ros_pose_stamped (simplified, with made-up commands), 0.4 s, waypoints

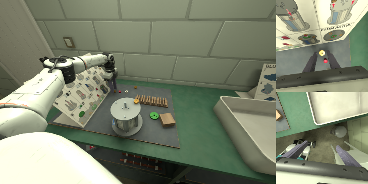R 384 -348 289, 0 0 -100, 0 -100 0, 128. L 552 537 41, 0 0 -100, 94 33 0, 43. Head 32 38. Camera 143 46 491, 67 42 -62, 53 -85 0
right_pose: {position: {x: 0.3836, y: -0.3484, z: 0.2893}, orientation: {x: -1.000, y: 0.000, z: 0.000, w: 0.000}}
right_gripper: {position: 0.1280}
left_pose: {position: {x: 0.5518, y: 0.5366, z: 0.0414}, orientation: {x: -0.579, y: -0.816, z: 0.000, w: 0.002}}
left_gripper: {position: 0.0428}
head: {pan: 0.562, tilt: 0.663}

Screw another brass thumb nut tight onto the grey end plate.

right_pose: {position: {x: 0.3835, y: -0.3482, z: 0.2892}, orientation: {x: -1.000, y: 0.001, z: 0.000, w: 0.000}}
left_pose: {position: {x: 0.5521, y: 0.5362, z: 0.0287}, orientation: {x: -0.579, y: -0.815, z: -0.001, w: 0.001}}
